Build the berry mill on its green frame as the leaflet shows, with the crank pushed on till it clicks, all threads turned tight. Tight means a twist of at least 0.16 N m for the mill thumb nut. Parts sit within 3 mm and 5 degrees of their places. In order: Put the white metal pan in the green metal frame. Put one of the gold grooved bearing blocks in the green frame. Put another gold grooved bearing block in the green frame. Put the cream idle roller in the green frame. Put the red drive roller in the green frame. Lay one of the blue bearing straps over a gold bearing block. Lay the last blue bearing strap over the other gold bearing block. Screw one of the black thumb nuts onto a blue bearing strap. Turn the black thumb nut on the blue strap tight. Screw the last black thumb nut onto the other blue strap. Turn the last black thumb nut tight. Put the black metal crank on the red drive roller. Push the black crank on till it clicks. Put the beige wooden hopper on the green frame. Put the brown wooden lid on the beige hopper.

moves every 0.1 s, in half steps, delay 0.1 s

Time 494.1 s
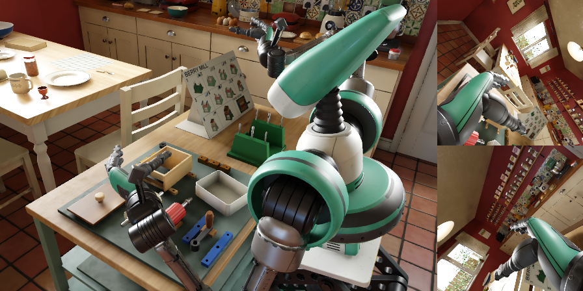C532 R524561534422484561563491577096t515488623i521606624m504606625r487607622l472604602e615561525 L462605410523492597596488476096t515512623i521394624m504394625r487393622l472396602e522679359

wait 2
R499508507494498500500
R496522516486496497500e507506504
R492538526477494497500e513508504
R490552533466492498500e517512505
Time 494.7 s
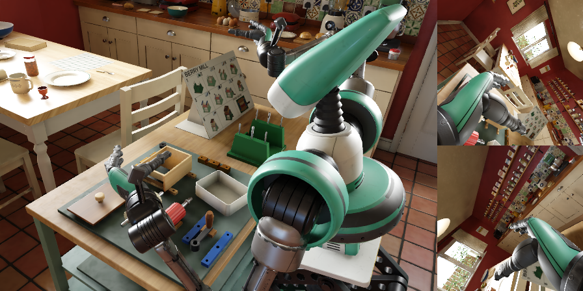C532 R522566537421490560561497579096t515488623i521606624m504606625r487607622l472604602e617562526 L462605410523492597596488476096t515512623i521394624m504394625r487393622l472396602e522679360

R489570537455490498500e524520510
R488586535445488502500e527524512
R486602528434486505500e528532514
R485612516422486511500e533534515
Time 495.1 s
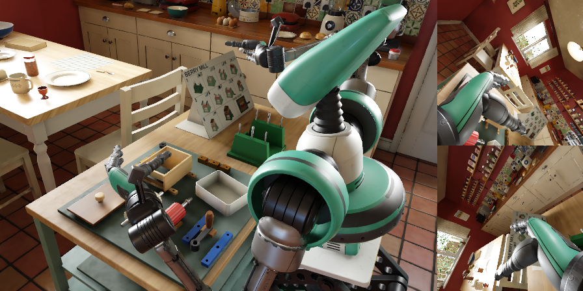C532 R520581543417508555555524580096t515488623i521606624m504606625r487607622l472604602e620565527 L462605410523492597596488476096t515512623i521394624m504394625r487393622l472396602e522679360

R484618499410486518500e534542517
R481616476400488525500e536546518
R477606455390490532500e533552518
R470586434380494540500e531558519
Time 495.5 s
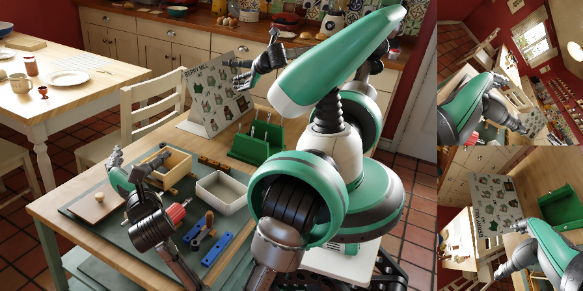C532 R516606540410525535541577550096t515488623i521606624m504606625r487607622l472604602e627574531 L462605410523492597596488476096t515512623i521394624m504394625r487393622l472396602e522679359

R462556421372500545500e526564520
R459524418368508550500e521568518
R455490426363514551500e517572520
R456460443359520550500e512572520
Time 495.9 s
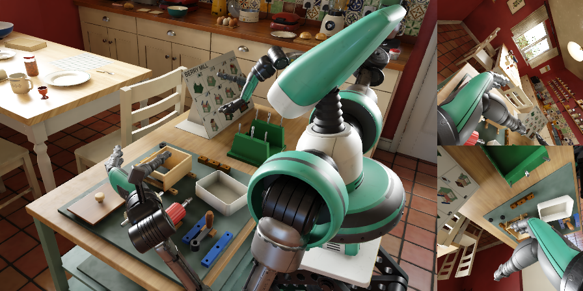C532 R508616523403516519509593463096t515488623i521606624m504606625r487607622l472604602e632586534 L462605410523492597596488476096t515512623i521394624m504394625r487393622l472396602e522679359

R457442469359526547500e504572518
R460438500358530543500e499580518
R464444532360534537500e493576516
R467460557363536528500
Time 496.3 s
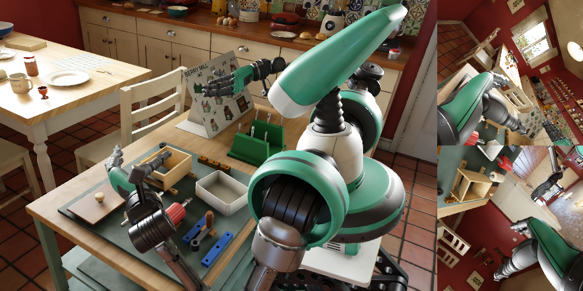C532 R498603521405509530470502405096t515488623i521606624m504606625r487607622l472604602e633603539 L462605410523492597596488476096t515512623i521394624m504394625r487393622l472396602e522679360

R468484572367538521500
R471510575376538516500
R475538574384538507500
R478558565395534498500
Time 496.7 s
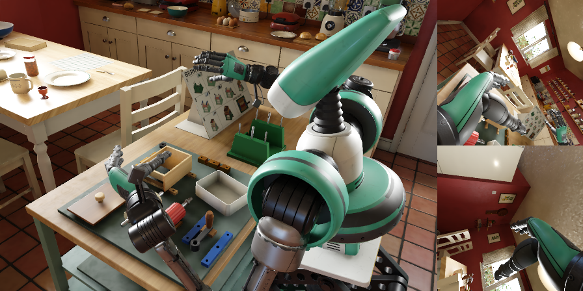C532 R493605536413533538451427452096t515488623i521606624m504606625r487607622l472604602e629617541 L462605410523492597596488476096t515512623i521394624m504394625r487393622l472396602e522679359

R481574551407532493500
R485580536418528490500e473536505
R489580520431524488500e477528503
R493572510442520488500e479524502
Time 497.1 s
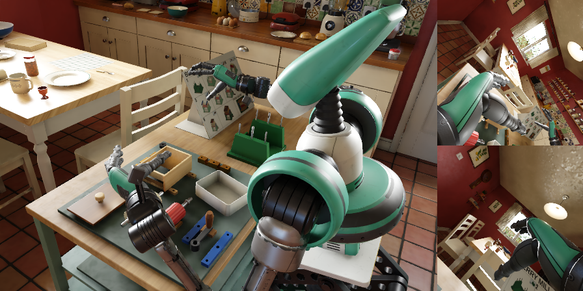C532 R490619544422557528443418507096t515488623i521606624m504606625r487607622l472604602e625623542 L462605410523492597596488476096t515512623i521394624m504394625r487393622l472396602e522679359

R496562501453516488500e482518502
R499550499466512489500e487512502
R499532499480508492500e490508502
R500516497490504496500
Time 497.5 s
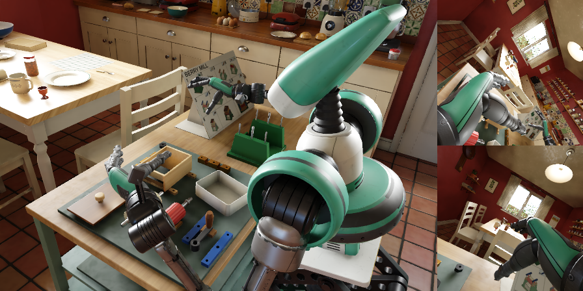C532 R489632544430570516439430538096t515488623i521606624m504606625r487607622l472604602e621627542 L462605410523492597596488476096t515512623i521394624m504394625r487393622l472396602e522679360

hold
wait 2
R500500500
R499502501 L500502500
Re501494496 Le517490505
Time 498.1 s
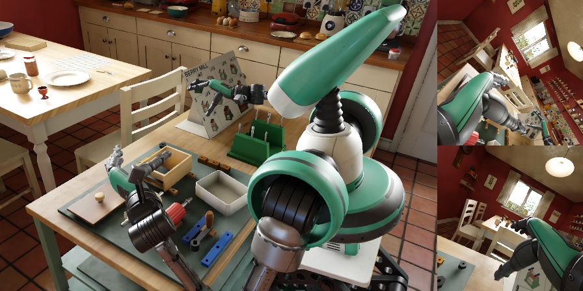C532 R489633543431571515439432540096t515488623i521606624m504606625r487607622l472604602e621628542 L462605410523492597596488476096t515512623i521394624m504394625r487393622l472396602e522679359

R500502500e503486491 Le530480510
Re504480490 Le538470512
Re503482489 Le541470512
Re503482489 L500500500e537468511
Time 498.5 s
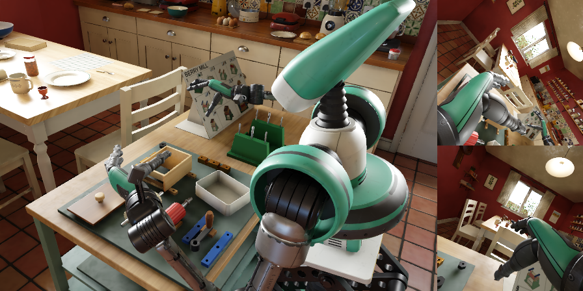C532 R489633543431571515439432540096t515488623i521606624m504606625r487607622l472604602e621624540 L462605410523491597596489476096t515512623i521394624m504394625r487393622l472396602e529674362

R500502500e503484489 Le533470510
Re501486490 L500500500e527474507
R500498500 L500498500e518480504
hold
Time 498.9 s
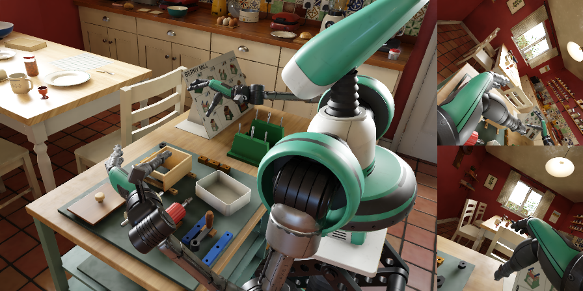C532 R489633543431571515439432540096t515488623i521606624m504606625r487607622l472604602e622622539 L462605410523491597596488476096t515512623i521394624m504394625r487393622l472396602e534670363

hold
L500500500
hold
hold
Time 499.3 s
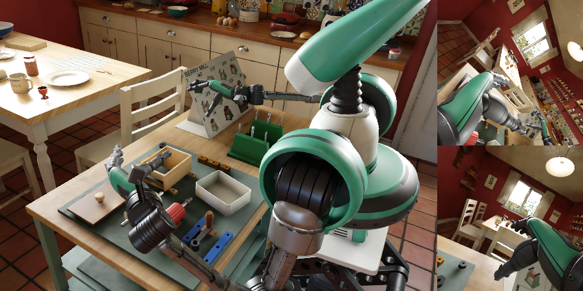C532 R489634543431571515439432540096t515488623i521606624m504606625r487607622l472604602e622621538 L462605410523492597596488476096t515512623i521394624m504394625r487393622l472396602e535669363

hold
B494502500
B483507500
B469513500
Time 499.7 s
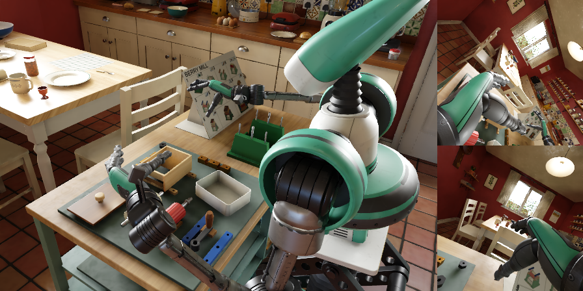C532 R489634543431571515439432540096t515488623i521606624m504606625r487607622l472604602e622621538 L463605410523492597596488476096t515512623i521394624m504394625r487393622l472396602e536668363

B458519499
B450522499
B446523499
B448522499
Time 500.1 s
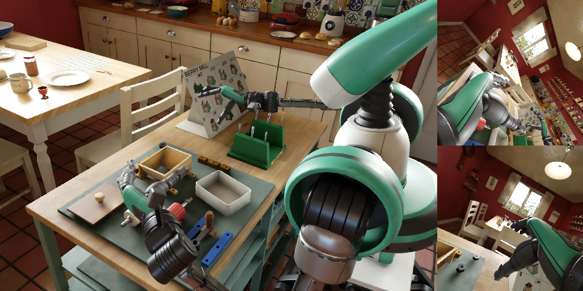C532 R503633524431571515439432540096t515488623i521606624m504606625r487607622l472604602e636621519 L476605390523492597596488476096t515512623i521394624m504394625r487393622l472396602e549668344

B454519499
B465515500
B477510500
hold
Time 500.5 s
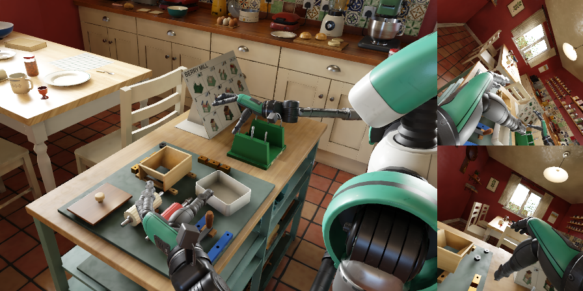C532 R514632509431570515439431540096t515488623i521606624m504606625r487607622l472604602e646621505 L487605376523491597596489476096t515512623i521394624m504394625r487393622l472396602e559668330

hold
hold
hold
hold
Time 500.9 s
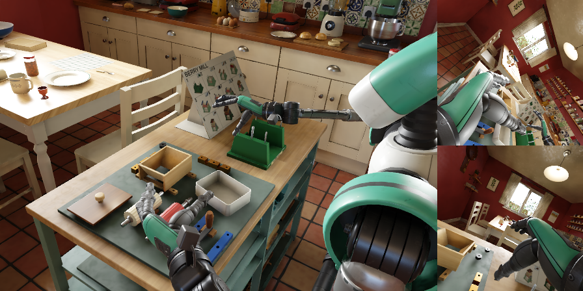C532 R513634511431571515439432540096t515488623i521606624m504606625r487607622l472604602e646621504 L486605377523492597596488476096t515512623i521394624m504394625r487393622l472396602e559669330

hold
hold
hold
hold
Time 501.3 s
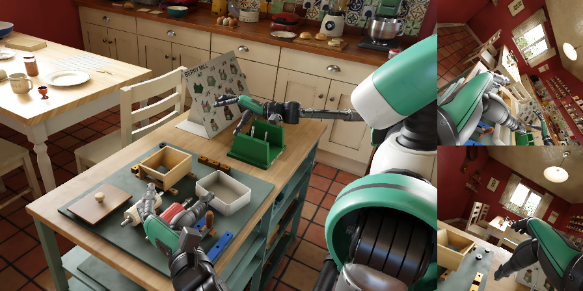C532 R514633510431571515439432540096t515488623i521606624m504606625r487607622l472604602e646621504 L486605377523492597596488476096t515512623i521394624m504394625r487393622l472396602e559668330

hold
R500500497
R503504489t500506501i500494501m500494500r500494500l500496502
R505510477t500511501i500489501m500488500r500488500l500491504
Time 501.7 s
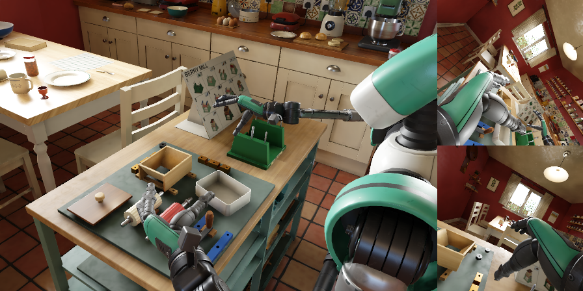C532 R514633510431571515439432540096t515488623i521605624m504606625r487607622l472604602e646621504 L486605376523492597596488476096t515512623i521394624m504394625r487393622l472396602e559668330

R509520453500502497500t500511501i500488501m500488500r500488500l500492504
R512530431499504493500t500512500i500488500m500488500r500488500
R513536412498508490500t500512500i500489500m500488500r500488500l501495503
R516540404498510487500t500512500i500489500m500488500r500488500l501490503
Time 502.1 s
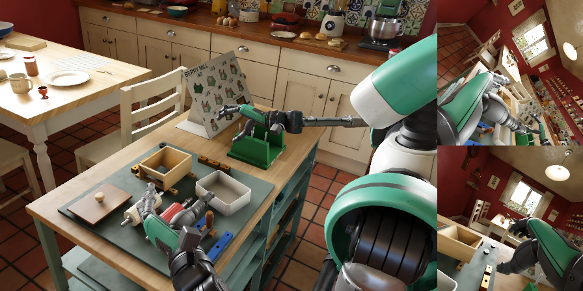C532 R516638499433573516438434542073t515503624i521590626m504591625r488591622l472596607e646625503 L486605377523492597596488476096t515512623i521394624m504394625r487393622l472396602e559668330

R517542399498512484500t500513500i500489500m500488500r500488500l500492502
R517544399497512483500t500511500i500488500m500488500r500488500l500490501e450562471
R516542398497514480500t500510500i500488500m500488500r500488500l499493499e437568464
R514542399497516477500t500508500i500494500m500495500r500495500e426572453
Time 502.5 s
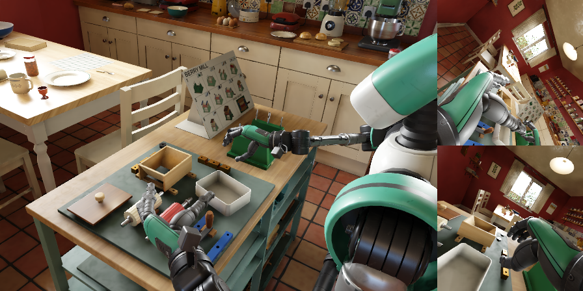C532 R520647478443580520435441549043t515517624i521575626m504576625r488576622l473582611e639637498 L486605377523492597596488476096t515512623i521394624m504394625r487393622l472396602e559668330

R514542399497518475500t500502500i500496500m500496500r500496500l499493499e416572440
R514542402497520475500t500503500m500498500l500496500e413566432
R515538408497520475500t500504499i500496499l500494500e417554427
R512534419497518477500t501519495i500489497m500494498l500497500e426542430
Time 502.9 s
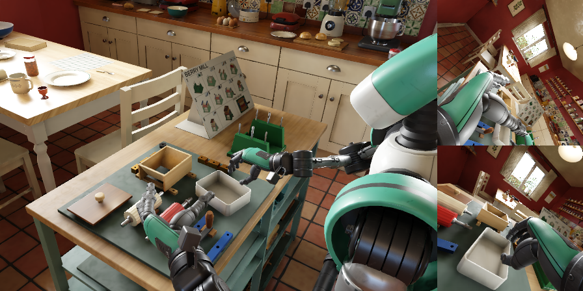C532 R524657456463589525433455560031t515523624i521569625m504570625r488570622l472574609e619654483 L486605377523492597596488476096t515512623i521394624m504394625r487393622l472396602e559669330

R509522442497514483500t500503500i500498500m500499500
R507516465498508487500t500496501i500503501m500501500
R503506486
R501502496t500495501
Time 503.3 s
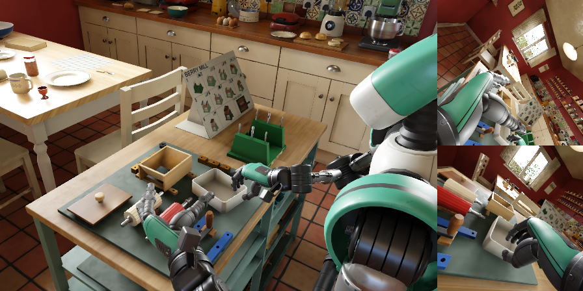C532 R526661447473593527434462565028t515526624i521568625m504569625r488570622l472572609e611658475 L486605376523492597596488476096t515512623i521394624m504394625r487393622l472396602e559669330

R500500500
Ri500501500
R499500501
R493500510
R486502520
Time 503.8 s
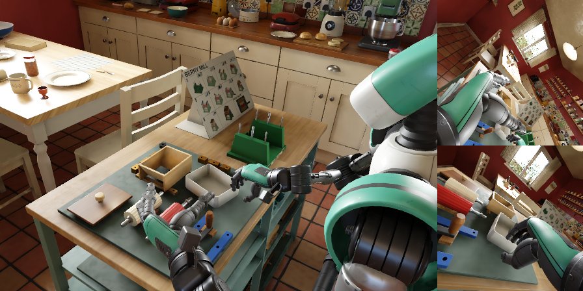C532 R525661447473593526434462565030t515524624i521569625m504569625r488570622l472572609e611658475 L486605377523492597596488476096t515512623i521394624m504394625r487393622l472396602e559669330

R472502534497500500500
R464504546
R465502541
R478502529
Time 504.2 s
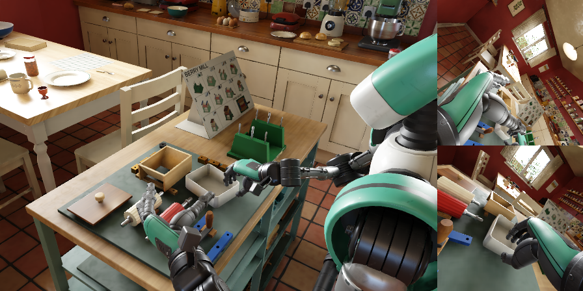C532 R519662455473593525434463565030t515524624i521569625m504569625r488570622l472572609e611657477 L486605377523492597596488476096t515512623i521394624m504394625r487393622l472396602e559669330

R489500514499498501500
hold
R500498500500500500500
hold
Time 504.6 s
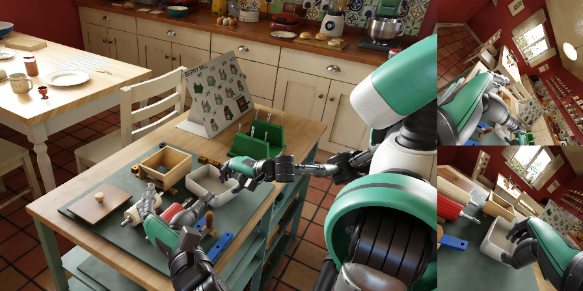C532 R517662457473593524433464565030t515524625i521569625m504569625r488570622l472572609e611656478 L486605377523492597596488476096t515512623i521394624m504394625r487393622l472396602e559669330

hold
R497512500e503496506
R496526501
R496536504
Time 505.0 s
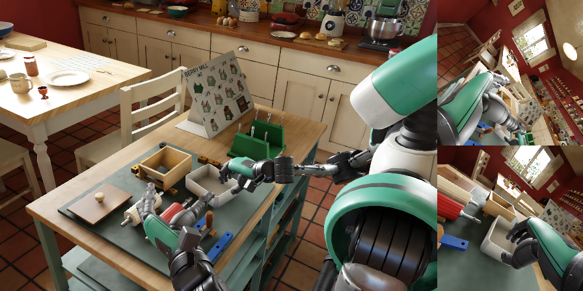C532 R517664457473593525434463565030t515524624i521569625m504569625r488570622l472572609e611656478 L486605377523492597596488476096t515512623i521394624m504394625r487393622l472396602e559669330

R496542504
R496536504
R496528504
R499516501
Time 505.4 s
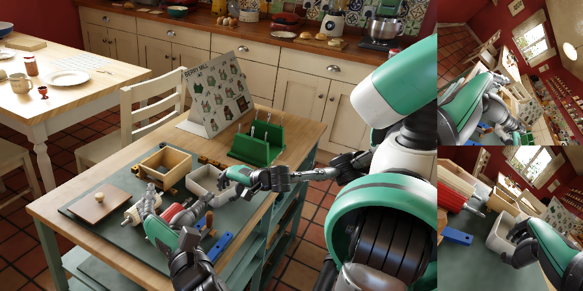C532 R516672458473593525434464565030t515524624i521569625m504569625r488570622l472572609e614657478 L486605377523492597596488476096t515512623i521394624m504394625r487393622l472396602e559668330

R500506500
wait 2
Rt500506500i500495500m500496500r500495500l500495500
hold
Ri500495500m500495500r500495500l500495500
